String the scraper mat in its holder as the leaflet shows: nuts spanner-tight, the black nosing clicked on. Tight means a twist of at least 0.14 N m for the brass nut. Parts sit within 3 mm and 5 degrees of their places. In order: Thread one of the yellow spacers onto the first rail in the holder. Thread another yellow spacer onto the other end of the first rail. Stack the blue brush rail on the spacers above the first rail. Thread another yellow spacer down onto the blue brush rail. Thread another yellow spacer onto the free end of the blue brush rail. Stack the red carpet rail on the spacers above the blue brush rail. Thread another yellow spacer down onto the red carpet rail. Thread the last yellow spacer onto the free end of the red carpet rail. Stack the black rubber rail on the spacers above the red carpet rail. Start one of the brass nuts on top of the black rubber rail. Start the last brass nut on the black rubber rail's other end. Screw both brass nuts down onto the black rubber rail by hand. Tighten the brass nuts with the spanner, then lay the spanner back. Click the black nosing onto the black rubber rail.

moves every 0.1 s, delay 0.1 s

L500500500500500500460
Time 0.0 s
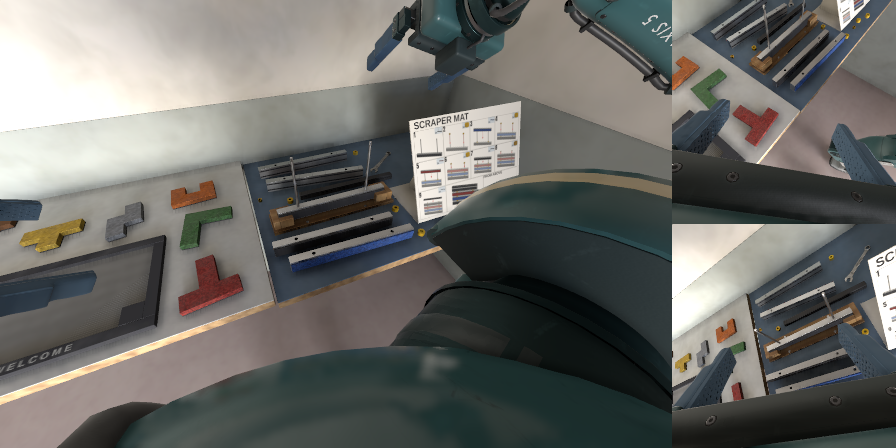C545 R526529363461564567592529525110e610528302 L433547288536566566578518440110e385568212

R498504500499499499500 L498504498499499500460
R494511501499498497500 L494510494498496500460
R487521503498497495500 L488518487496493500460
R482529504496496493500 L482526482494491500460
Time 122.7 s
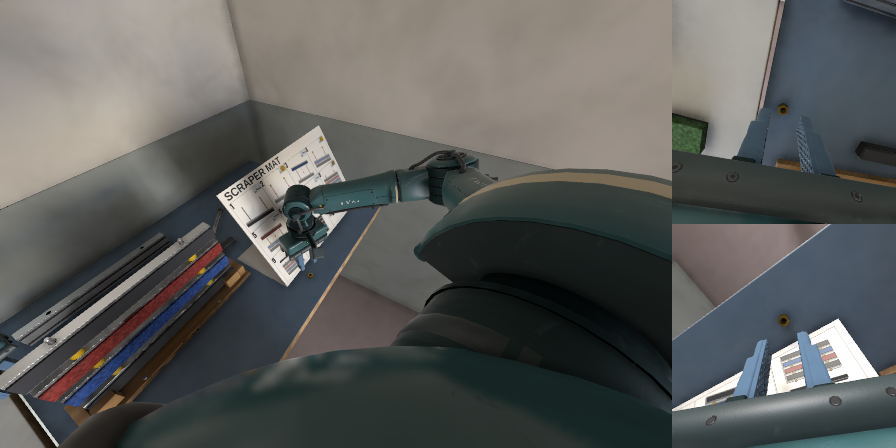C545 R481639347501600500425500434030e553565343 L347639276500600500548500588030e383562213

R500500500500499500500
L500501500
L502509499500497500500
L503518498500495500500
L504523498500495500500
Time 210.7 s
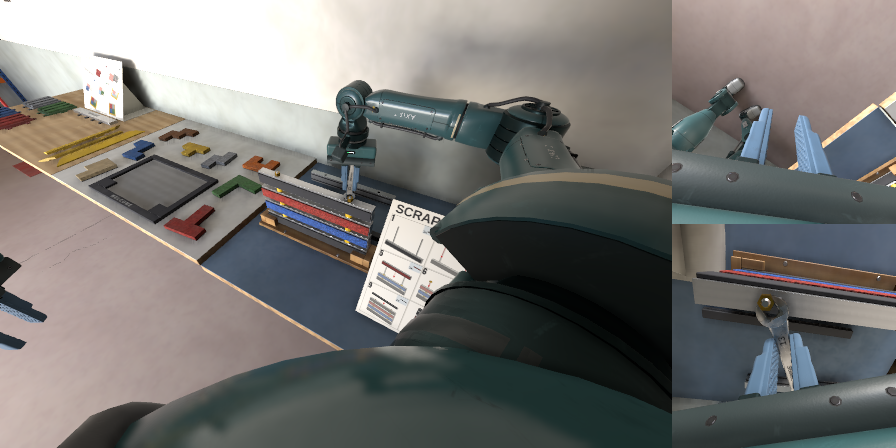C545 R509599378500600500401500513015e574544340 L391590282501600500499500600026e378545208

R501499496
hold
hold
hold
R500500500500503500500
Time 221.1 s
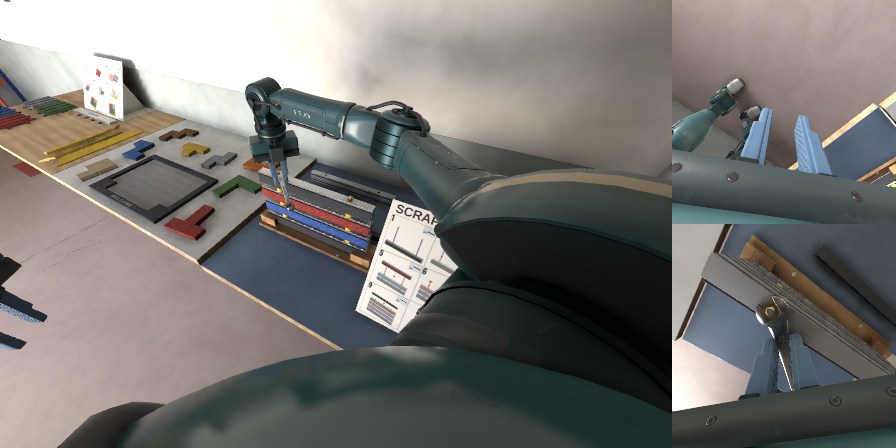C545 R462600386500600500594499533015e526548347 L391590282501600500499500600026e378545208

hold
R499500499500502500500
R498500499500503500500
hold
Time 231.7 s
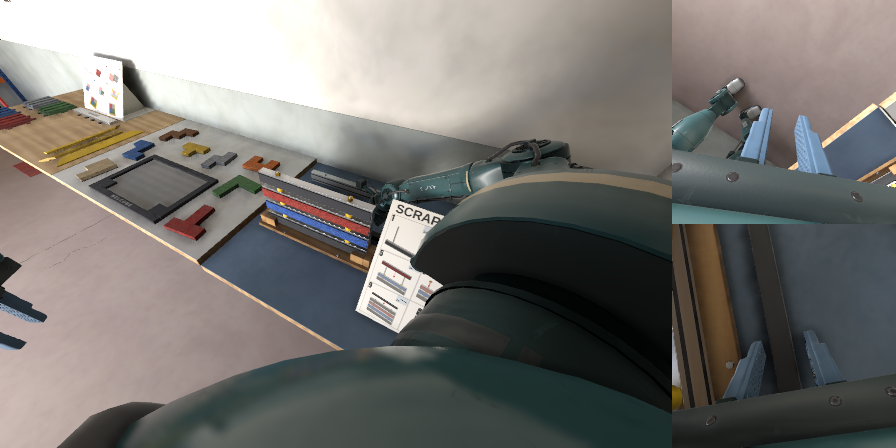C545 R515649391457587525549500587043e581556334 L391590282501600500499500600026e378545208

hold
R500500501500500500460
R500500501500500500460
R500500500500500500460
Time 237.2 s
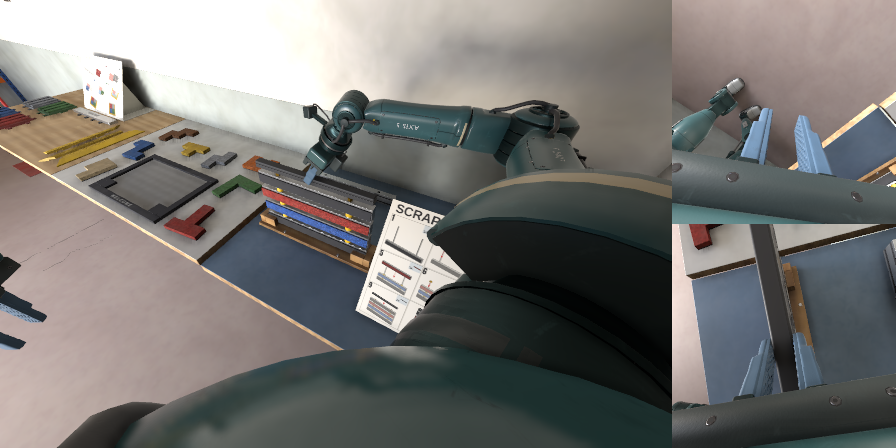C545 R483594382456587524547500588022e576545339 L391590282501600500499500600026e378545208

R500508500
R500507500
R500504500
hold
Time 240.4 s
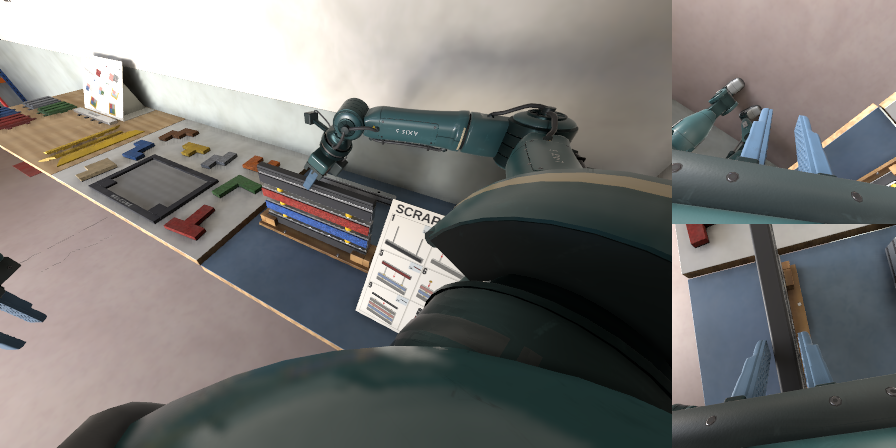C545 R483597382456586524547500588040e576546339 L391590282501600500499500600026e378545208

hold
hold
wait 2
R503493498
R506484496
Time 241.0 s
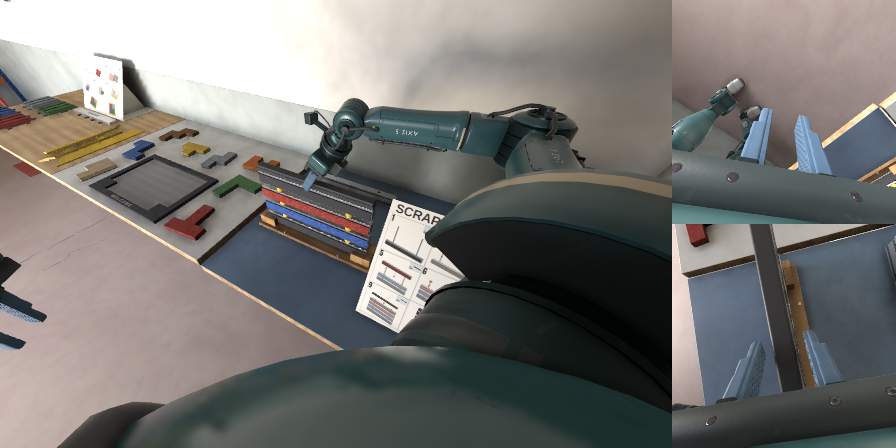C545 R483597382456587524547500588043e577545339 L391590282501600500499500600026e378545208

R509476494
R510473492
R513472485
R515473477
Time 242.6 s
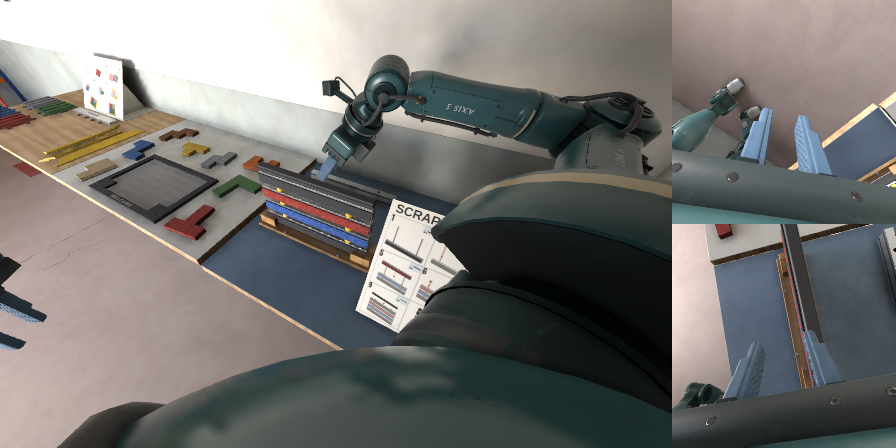C545 R495576364456587524547500588043e590539330 L391590282501600500499500600026e378545208

hold
hold
hold
hold
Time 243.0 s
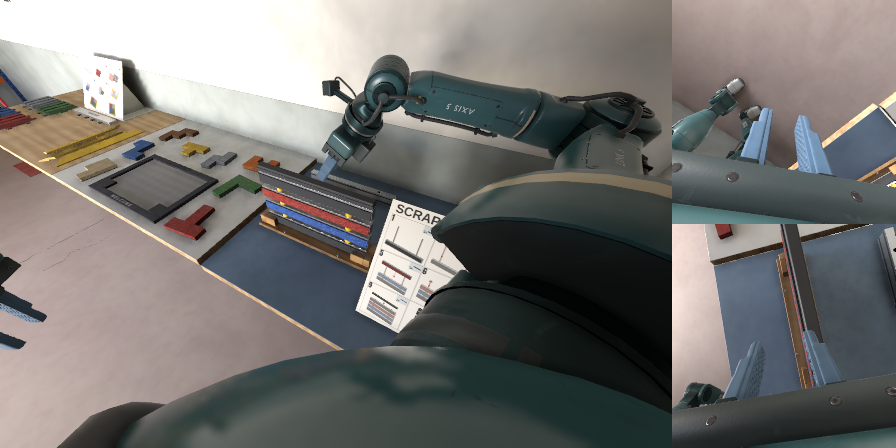C545 R495576364456587524547500588043e590539330 L391590282501600500499500600026e378545208

done
